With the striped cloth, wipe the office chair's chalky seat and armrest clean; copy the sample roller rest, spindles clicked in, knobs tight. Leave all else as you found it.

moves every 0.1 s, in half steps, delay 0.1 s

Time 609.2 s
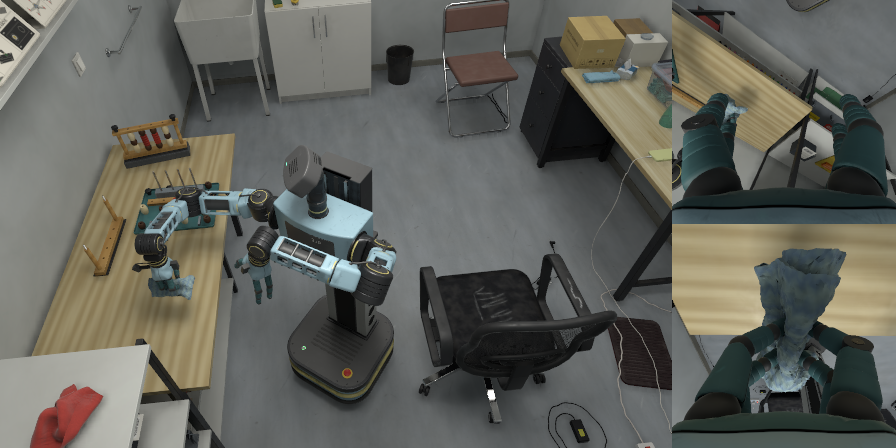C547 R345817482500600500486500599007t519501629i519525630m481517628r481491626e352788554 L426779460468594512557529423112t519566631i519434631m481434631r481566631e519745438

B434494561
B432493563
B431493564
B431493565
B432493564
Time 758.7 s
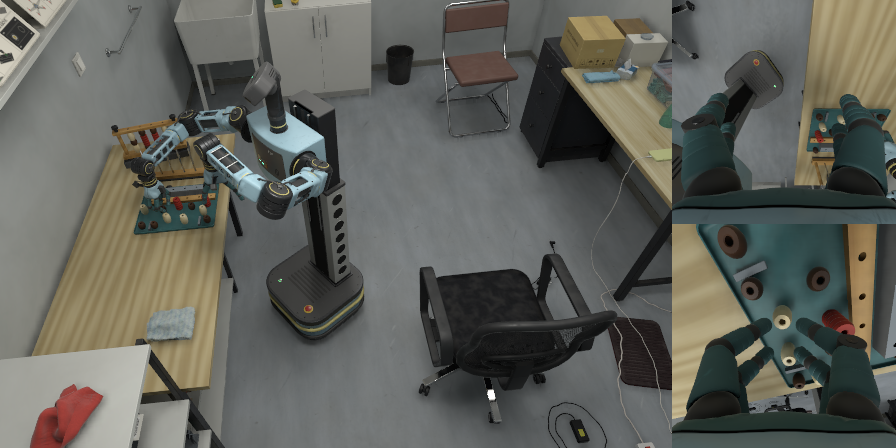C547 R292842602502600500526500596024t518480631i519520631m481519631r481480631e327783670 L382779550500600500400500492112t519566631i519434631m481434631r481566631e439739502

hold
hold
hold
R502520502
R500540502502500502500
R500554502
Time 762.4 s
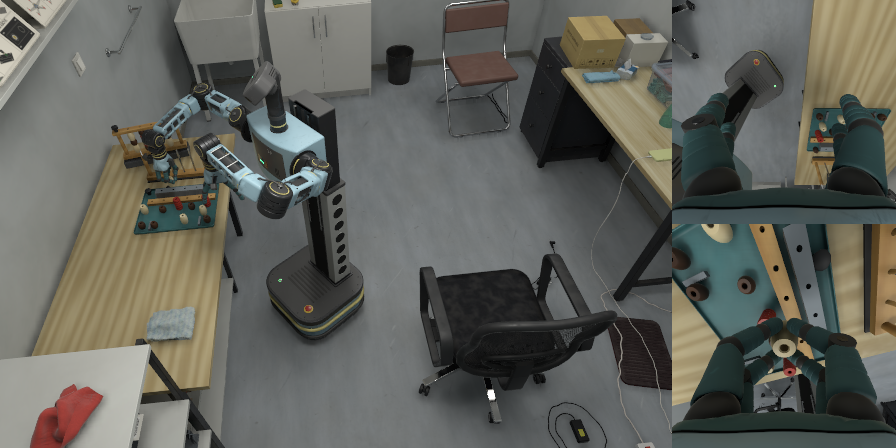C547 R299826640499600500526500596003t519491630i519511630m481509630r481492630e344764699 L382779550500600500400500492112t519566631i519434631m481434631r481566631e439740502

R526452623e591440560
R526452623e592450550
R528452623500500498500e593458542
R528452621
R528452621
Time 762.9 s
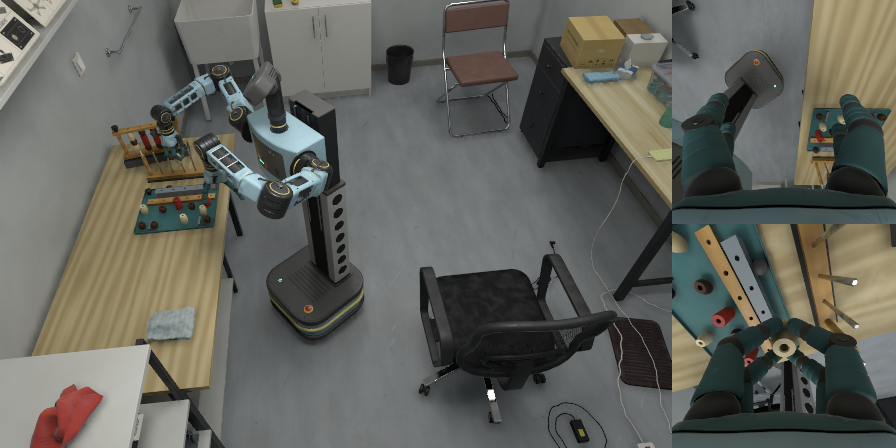C547 R304817664500600500526501596003t519491630i519511630m481509630r481492630e365752710 L382779550500600500400500492112t519566631i519434631m481434631r481566631e439740502

R527456615
R521484588
R514512555
R508520527
R503512508
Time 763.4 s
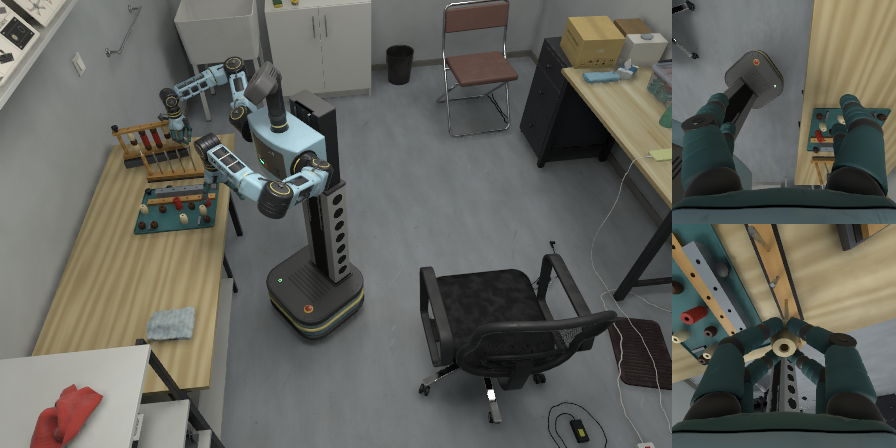C547 R308814681500600499526501596002t519492630i519510630m481509630r481492630e377749712 L382779550500600500400500492112t519566631i519434631m481434631r481566631e439740502

hold
hold
hold
hold
R502504500
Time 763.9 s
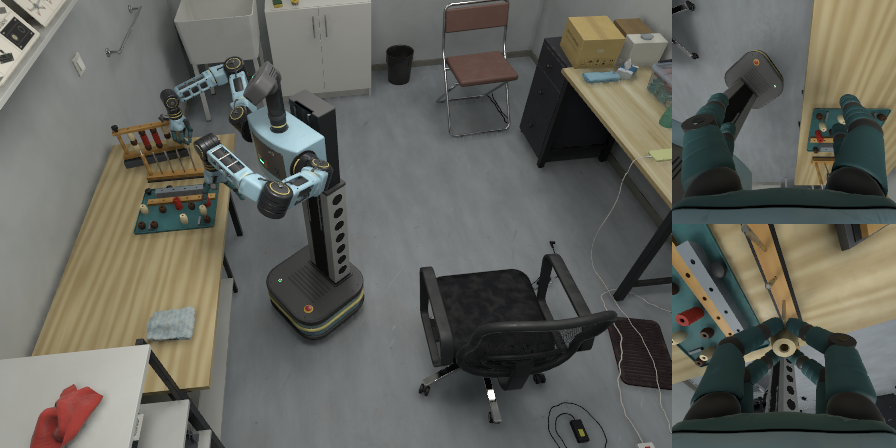C547 R308815681500600500526500596002t519492630i519510630m481509630r481492630e377749712 L382779550500600500400500492112t519566631i519434631m481434631r481566631e439740502

R504510498
R504514498
R504520498
R504534498t499506497i501491496m501491496r501509496
R504552500i501492496m501491496r501509496
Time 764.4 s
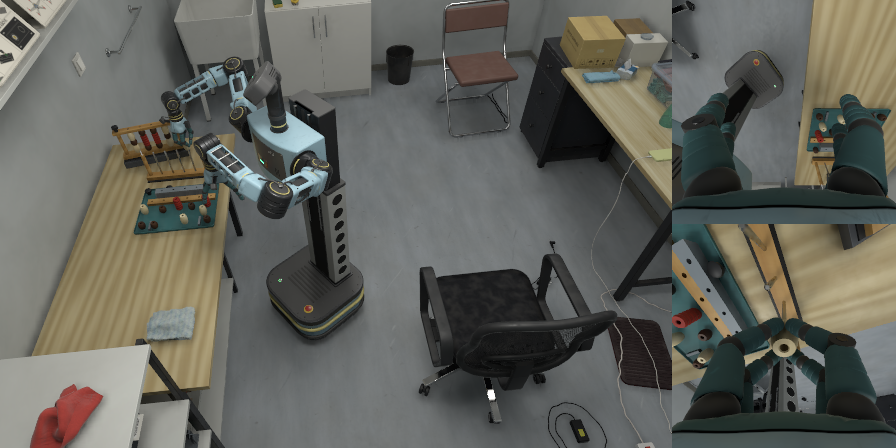C547 R308819681500600500526500596000t519493630i519509629m481509630r481492630e376749712 L382779550500600500400500492112t519566631i519434631m481434631r481566631e439740502

R502572500i501492497m501491496r501509496
R500584500i501492497m501491496r501509496e476514498
R502588500i501492497m501491496r501508497e474518498
R504588500i501492497m501491496r501508497e474520498
R504574500i501492496m501491495r501508496
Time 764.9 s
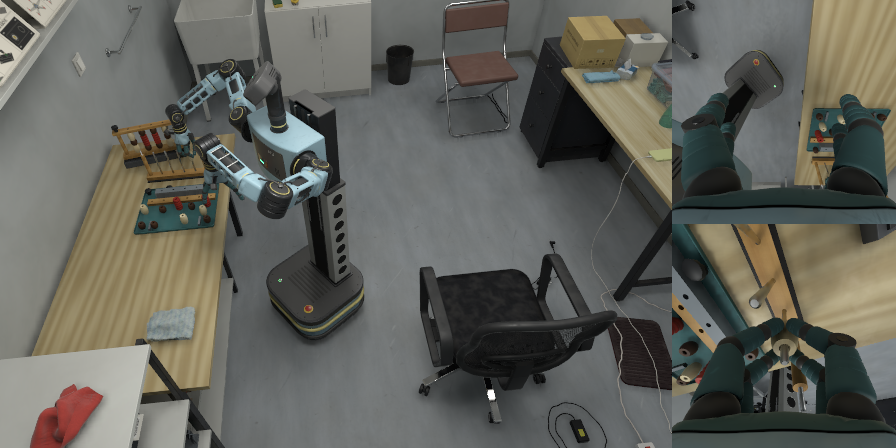C547 R308837681501600500526500596002t519492630i519510630m481509630r481491630e371752712 L382779550500600500400500492112t519566631i519434631m481434631r481566631e439740502

R504558500i501491496m501491496r501509496
R502532500i501491496m501491496r501509496
Ri502491496m502491496r502509496
Ri502491496m502491496r502509496
Ri502491496m502491496r502509496
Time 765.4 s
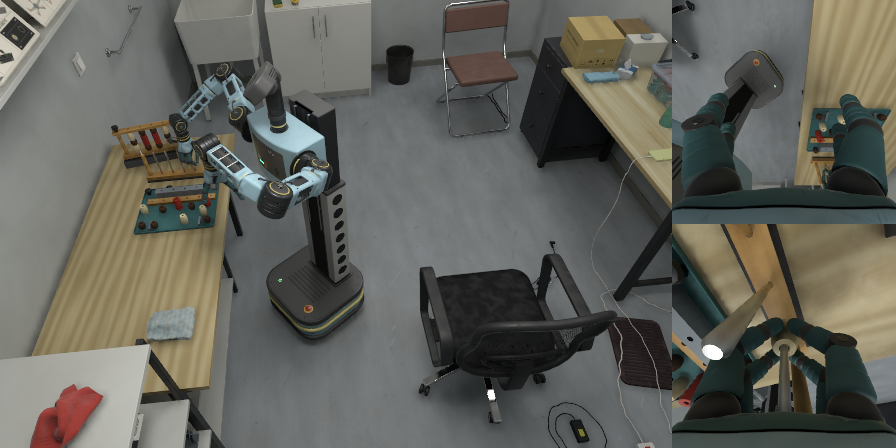C547 R308845681500600500526500596002t519492630i519511630m481509630r481492630e368753711 L382779550500600500400500492112t519566631i519434631m481434631r481566631e439740502

Ri502491496m502491496r502509496
Rt499504498i501493497m501493497r501506497
Rt500501499i500498499m500498499r500502499
Rt500499500i500501500m500501500r500499500
Rt500497500i500503500m500503500r500497500
Rt500495500i500505500m500505500r500495500
Rt499490500i500509500m500509500r500491500
R504500498t499490501i500509501m500510501r500490501
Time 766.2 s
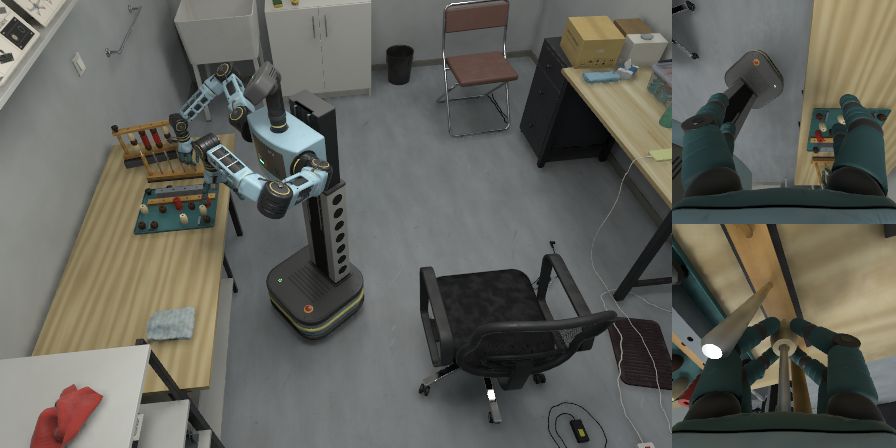C547 R308845681500600500526500596014t520486630i519516630m481515630r481486630e368753711 L382779550500600500400500492112t519566631i519434631m481434631r481566631e439740502

Rt499494501i500504501m500505501r500494501
R504496500i500500501
R502480500
R502460500t500501500r500501500
R502430500
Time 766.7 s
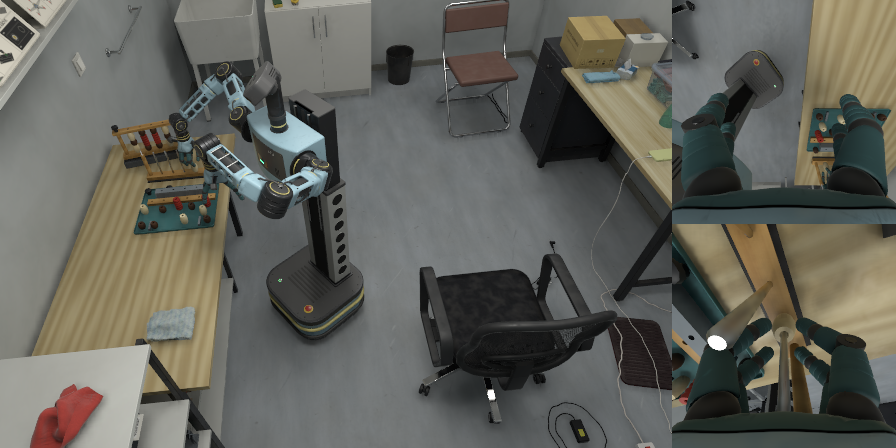C547 R308842681500600500526500596023t519480631i519520631m481520631r481480631e369752711 L382779550500600500400500492112t519566631i519434631m481434631r481566631e439740502

R502404500
R502384496e534488507
R497380490
R479396466500502500500
R459424438
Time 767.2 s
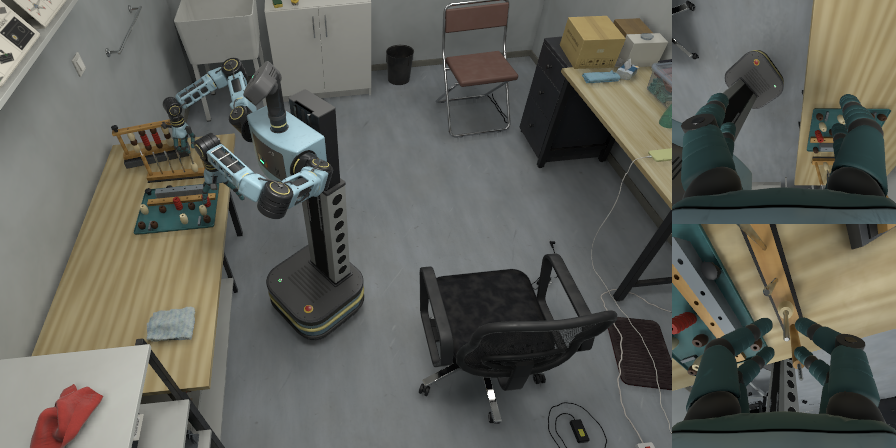C547 R307819679499600500527500596022t519481631i519519631m481520631r481481631e374750712 L382779550500600500400500492112t519566631i519434631m481434631r481566631e439740502

R441462415500504498500
R432494402500506500500
R430522398500506500500
R432538398498506502500
R434550400498506502500
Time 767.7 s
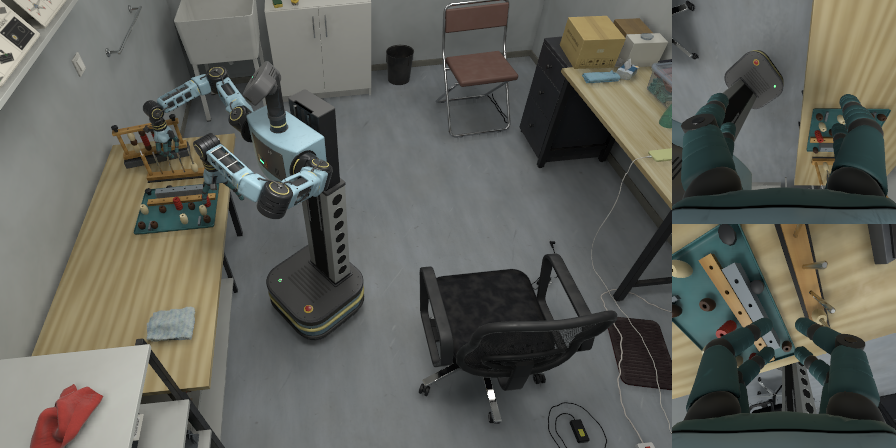C547 R292818659500600500530500595022t519481631i519519631m481520631r481481631e353757704 L382779550500600500400500492112t519566631i519434631m481434631r481566631e439740502

R436554402500506502500
R436556402500506502500
R434558402500506502500
R434558402500506502500
R434558402500506504500
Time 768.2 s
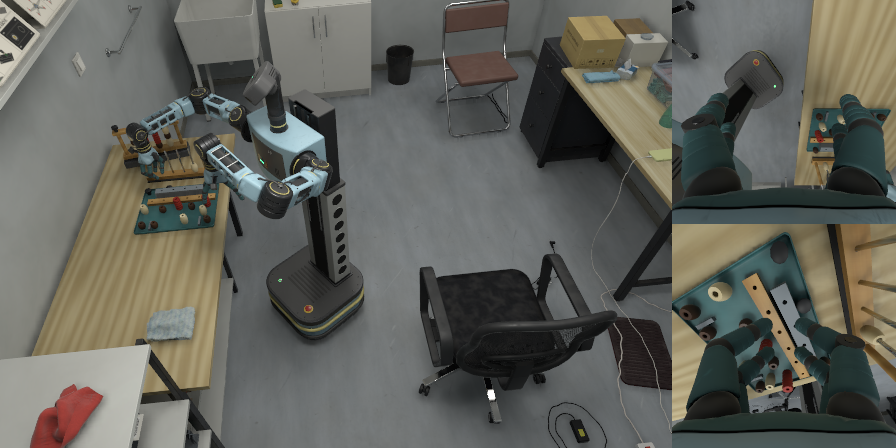C547 R277830638501600500535500594022t519481631i519519631m481520631r481481631e335773687 L382779550500600500400500492112t519566631i519434631m481434631r481566631e439740502

R436556402500506504500e447548391
R438554405500506504500e455542384
R446544419502506504500e467530393
R461534439
R477520464
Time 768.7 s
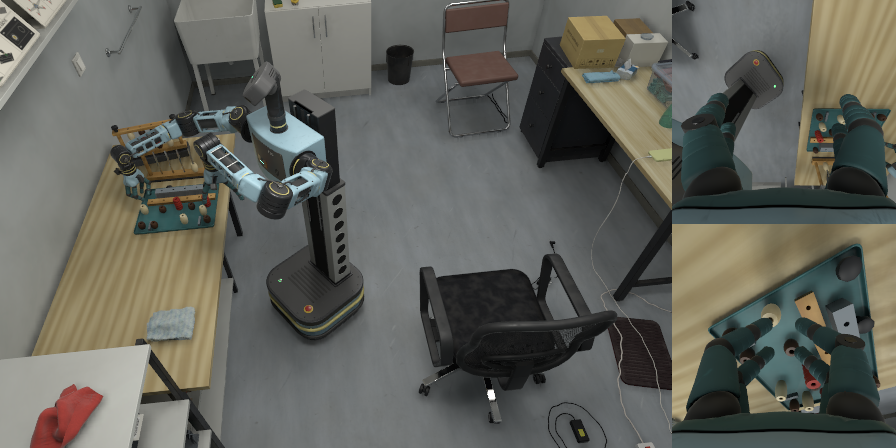C547 R264842619501600500539499592022t519481631i519519631m481520631r481481631e325782664 L382779550500600500400500492112t519566631i519434631m481434631r481566631e439740502

hold
R498502496
hold
hold
R506520498
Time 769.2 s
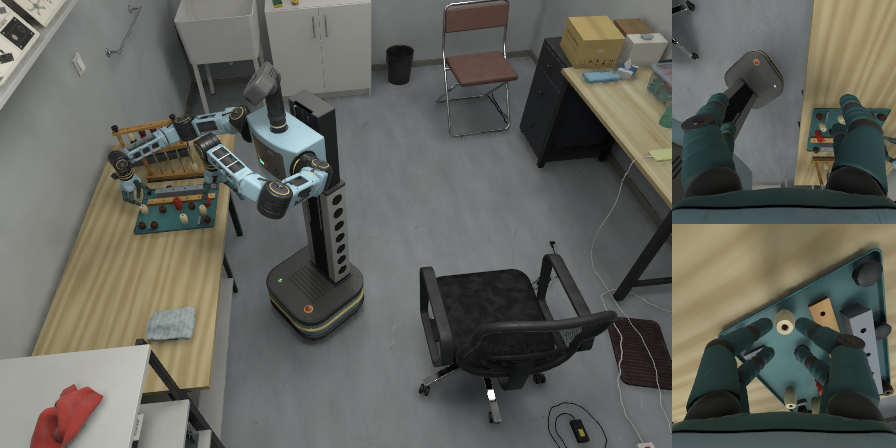C547 R262843617500600500539500592022t519481631i519519631m481520631r481481631e325783661 L382779550500600500400500492112t519566631i519434631m481434631r481566631e439740502

R508540499
R508556501
R504556500
R504546500
R502528500
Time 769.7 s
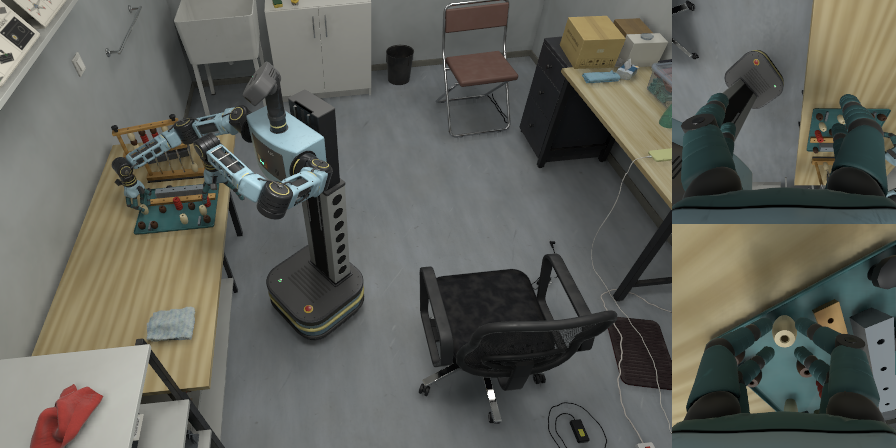C547 R262853617500600500539500592022t519481631i519519631m481520631r481481631e325786659 L382779550500600500400500492112t519566631i519434631m481434631r481566631e439740502

R504514500
hold
hold
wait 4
R504496500
hold
